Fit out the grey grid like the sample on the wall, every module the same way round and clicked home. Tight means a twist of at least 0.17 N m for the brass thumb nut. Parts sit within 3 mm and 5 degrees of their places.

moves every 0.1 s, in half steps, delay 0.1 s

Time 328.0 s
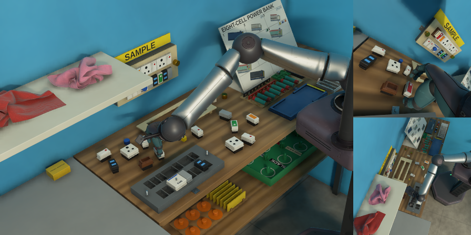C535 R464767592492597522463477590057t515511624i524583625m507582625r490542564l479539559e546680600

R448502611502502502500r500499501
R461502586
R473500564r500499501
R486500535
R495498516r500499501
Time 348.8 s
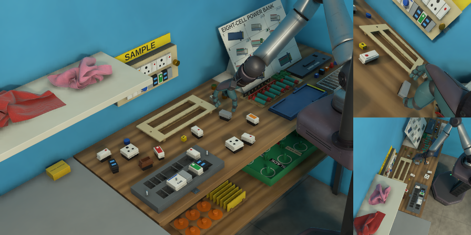C535 R532770652500600500421500562057t515510624i524583625m506583625r490541566l478539559e616654651

R500524500
R500528500502500500500
R502528498
R502522498t500501500
R502516498t501506500i500497500m500497500r500500499
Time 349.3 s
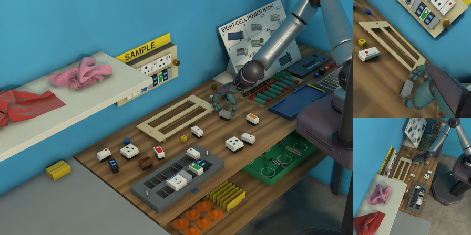C535 R532775653500600500421500562057t515510624i524583625m506583625r490541566l478539559e614659653

R502510500t500505500i500495500m500495500r500499500
Rt500512500i500488500m500488500
R502502500t500504500i500498500m500498500
Rt500502500i500496500m500497500
Rt500504499m500498499r500501500
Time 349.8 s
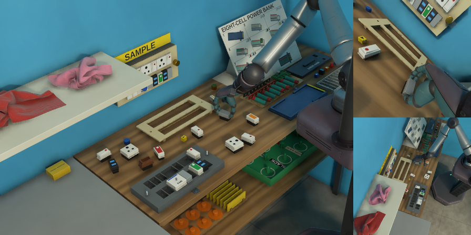C535 R532777653500600501421500562044t515518625i524576626m506576626r490540566l478539559e614661654

R502500498t501509498i499494499m500494498r500501498l501500498
Rt501514497i499493498m500493498r500500497
R502500498i499493499r500500497l501500497
Rt501514498i500492499m500493499r500500497
Rr500500497l501500498
R502484500r500500497l500500498
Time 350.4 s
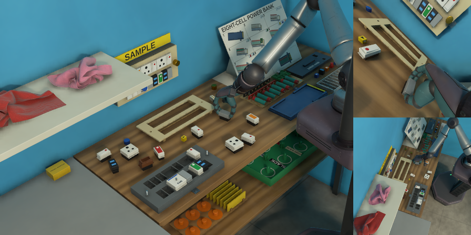C535 R532778652500600501421500562041t515519624i523574625m507574625r490540563l479539557e614661654

R502458500
R497430488500488500500i499493499m499493498r500500497l500500498e510432465
R492414468500466500500
R485424443500438500500r500501498l500501498
R478452423500412500500
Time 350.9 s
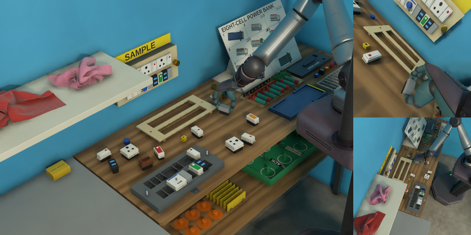C535 R532770651500600500419500559041t515519624i524574625m506574625r491540559l479540554e615651649

R473478409498398500500
R473492405498392500500r499501499l500501499
R473496403498390500500
R473498401500388500500
R473498401500388500500r500501499l500501499e418506470
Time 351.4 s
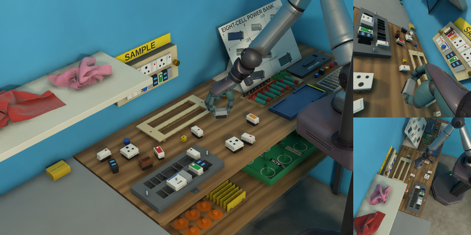C535 R526762634500600500400500493041t515519624i524574625m506574625r490541557l478541552e606639637

R473498401500388500500e419516474
R475498401498388500500e417526474
R475500401498388500500
R475498401500388500500
R473498401500388500500
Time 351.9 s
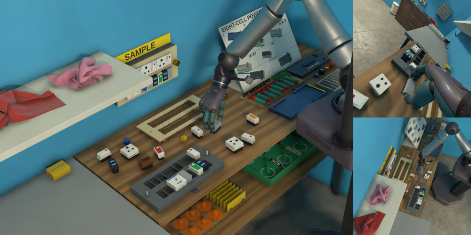C535 R520761612499600500440500420041t515519624i524574625m506574625r490542556l478542551e588643631

R473498401500388500500
R473498401500390498500e403550443
R475498407500396498500e408548433
R477498415500404500500
R482502429500420500500
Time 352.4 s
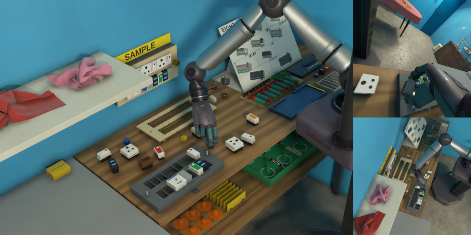C535 R513761590500600500522500403041t515519624i524574625m506574625r490542556l478542551e567653620

R487506447500440500500
R492508464500462500500
R497504482500480500500
hold
hold
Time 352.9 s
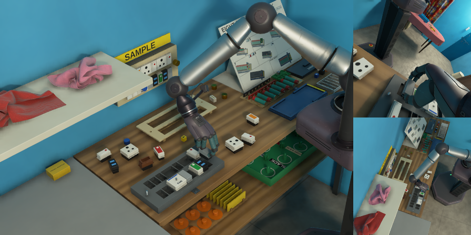C535 R509763577500600499568499426041t515519624i524574625m506574625r490542556l478542551e557660611

hold
R502504498498500496500t501521495i499489497m500490497r500501500
R504508498494498492500t501525494i498487497m500488497
R504514498t502527493i498486497m500487496
R502518498496498496500
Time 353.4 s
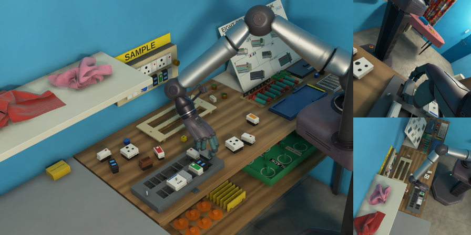C535 R509764577503600497569496428040t514519624i523573625m506573625r490543556l478542551e556662611

R502522498
R502526498
R502524500
R502524500
R504522500
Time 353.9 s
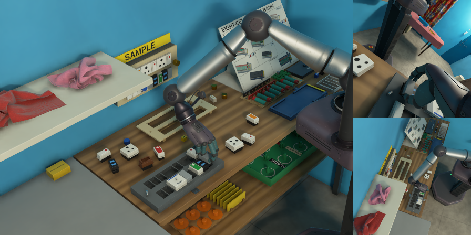C535 R509769577504600496569494428040t514519624i523573625m506573625r490543556l478542551e554666611

R504520500
R502526500
R502532500
R502542500
R500544498
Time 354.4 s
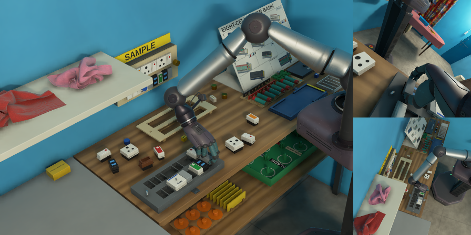C535 R510771577504600496569495428039t516519624i523574625m507573623r490543556l478542551e554668611

R500550498
R498554496
R498554496
R496502498500500500500
hold
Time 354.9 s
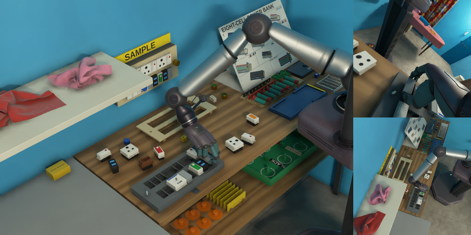C535 R510772577503600496570495428039t519519624i524573625m507572620r490543556l478542551e553670611

hold
hold
hold
R502508500
R502506500
R502504500
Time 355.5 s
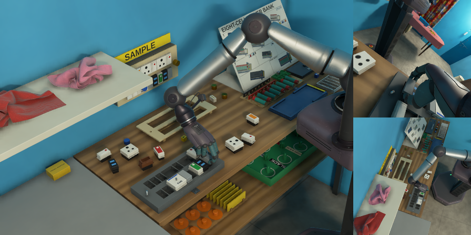C535 R509771577504600495570494428039t518519624i523574625m507573623r490543556l478542551e554669612

hold
R504502500
R504500500
R504498500
hold
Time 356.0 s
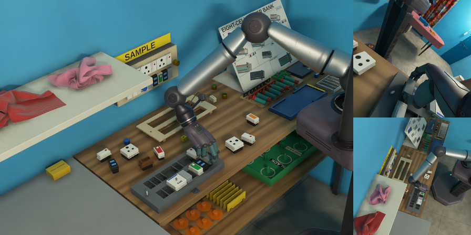C535 R510771577504600495569494428039t517519624i523574625m506573624r490543556l478542551e554668612

R502502498502500498500t501526493
R502502496
R502492496
R502482496
R502470498
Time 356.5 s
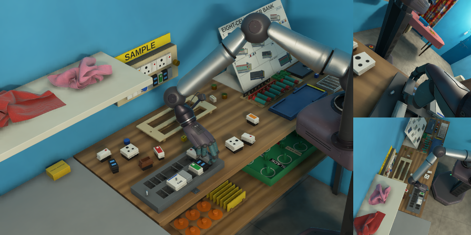C535 R510771577505600496569494428040t517519624i523573625m507573624r490543556l478542551e554668611

R502464498t502527493m499487496
R502464500
R504470500
R504480500
hold
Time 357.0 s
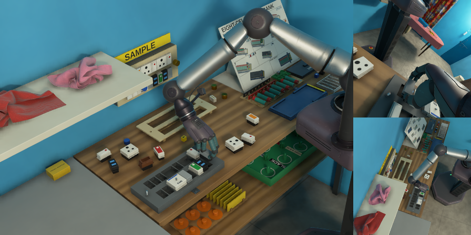C535 R509764577505600496569494428039t517519624i523573625m506573624r490543556l478542551e556664611

hold
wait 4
R502500502
hold
Rt503527493
R504498500
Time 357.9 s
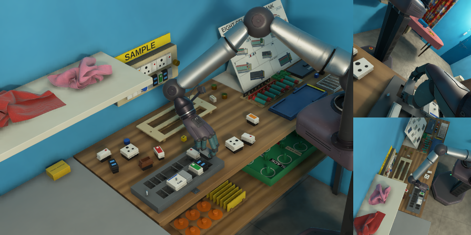C535 R510764577505600496569494428039t517519624i523573625m506573624r490543556l478542551e556663611

hold
hold
R502498498506498498500
R500500496512496493500
R498500492515494489500t500527493
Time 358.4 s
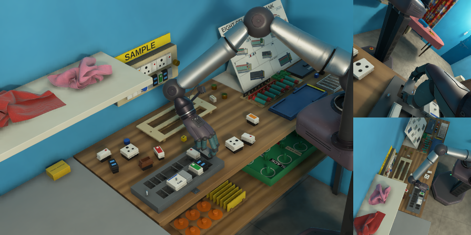C535 R510763577505600497570494428039t519519624i523573625m506572624r490543556l478542551e556663611

R498500492517494487500
R498502494514496491500
R500506498
R502508498
R504510500
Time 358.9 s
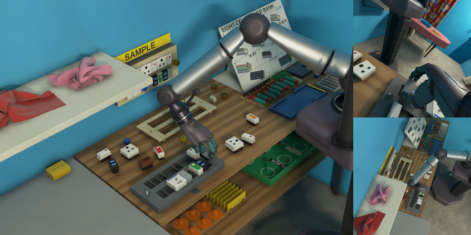C535 R509764576512599507572497430039t519519624i523573625m506572624r490543556l478542551e552666605

R504514500
R504520500
R502524500
R502524500
R502522500
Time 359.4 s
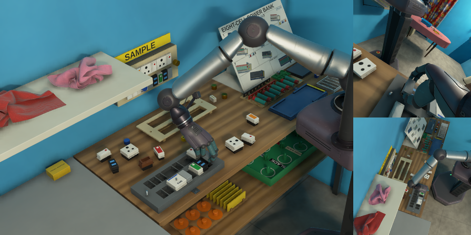C535 R509768576512599508572497430039t519519624i523573625m506572624r490543556l478542551e551668605

R502522498
R502520498
R502520500t499527494m500487496
R502524502
R502530502
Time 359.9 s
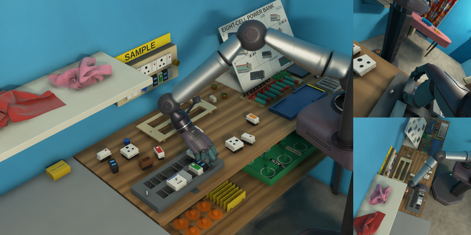C535 R509773576512599508572497430039t518519624i523573625m506572624r490543556l478542551e550671604

R502532502
R504538502t499527493m500488497
R504532502
R504532502
R504524502
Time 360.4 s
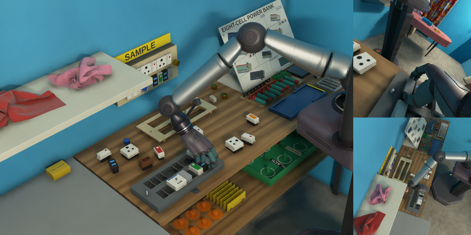C535 R509775576511599507572497430039t519519624i523573625m507572623r490543556l478542551e549673604

R504514502
R504502502
R504492502
R504490502
hold
hold
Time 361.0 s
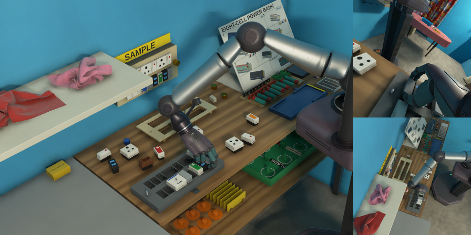C535 R509775576512599507572496430039t518519624i523573625m507572624r490543556l478542551e550673605

R502494500t500524494i499488497m499489497
R502496500500498500500t500511498i500494499m500495499
Rt500499500i500501500m501500500
R502492498t500497500i500503500m501502500
R504466500t500496500i500504500m500504500
R512442505t500499500i500501500m500501500
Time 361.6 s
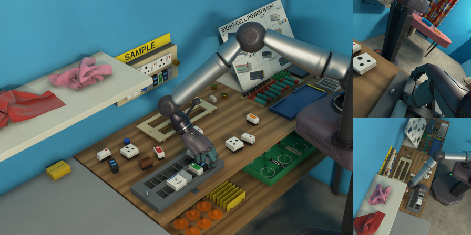C535 R509774576512599507572496431044t518516625i523575625m507574625r490543556l478542551e550673605

R544440534504498500500t500496500i500504500m500504500r500500501l500500501
R580456564506496498500t499495500i500505500m500506500r500497503l500498503e544426530
R609476590510492495500t498496500r500498506l501498505
R622486602510492493500m499504500r500499504l500499503
R626492603510492493500i501501500r500500503l501498503
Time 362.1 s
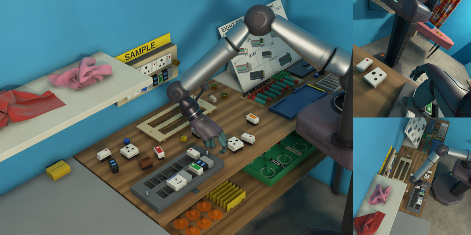C535 R520764586513599511574498432056t517511625i523581625m507581625r490541559l478540554e557659609

R624494604510492495500t499500500r500500502l501498503
R615500594510492495500r500500502l501499504
R600508581510494495500r500500502
R569526554r500500502
R536538528504498498500r500500502
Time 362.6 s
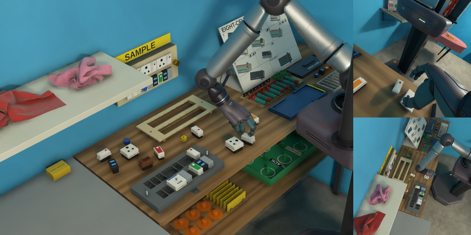C535 R544764606515597518577500436057t515510625i524582625m506583625r490541563l479539559e570647618

R515532509
hold
hold
hold
hold
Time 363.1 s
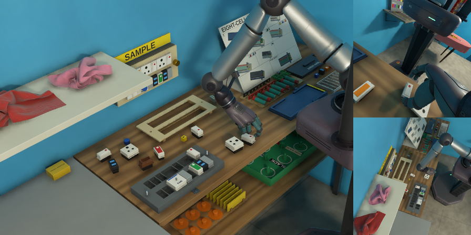C535 R550769612516597521578500438057t515510625i524582625m506583625r490541566l479539559e570649620

R500508498
R500516496498500500500
R500526496
R500530498
R502528498
